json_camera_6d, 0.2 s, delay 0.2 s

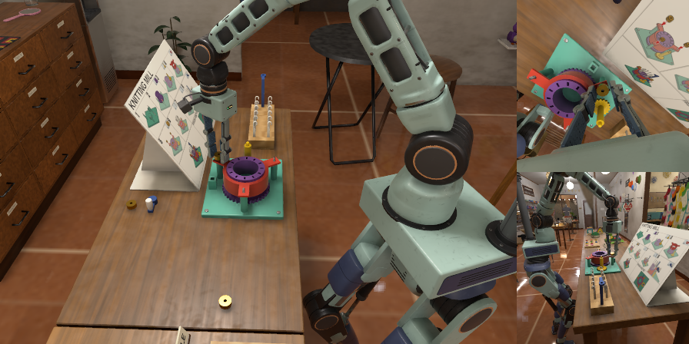R -106 -53 1037, -1 78 63, -80 -38 47, 32. Base. Camera 1573, 0 -78 -63
{"arm": {"position": [-0.106, -0.053, 1.037], "rotation": [-0.605, 0.498, -0.622, -0.796, -0.383, 0.468], "gripper": 0.032}, "base": [0.000, 0.000, 0.000]}

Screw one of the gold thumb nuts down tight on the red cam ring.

{"arm": {"position": [-0.106, -0.054, 1.037], "rotation": [0.274, 0.598, -0.753, -0.962, 0.168, -0.216], "gripper": 0.032}, "base": [0.000, 0.000, 0.000]}
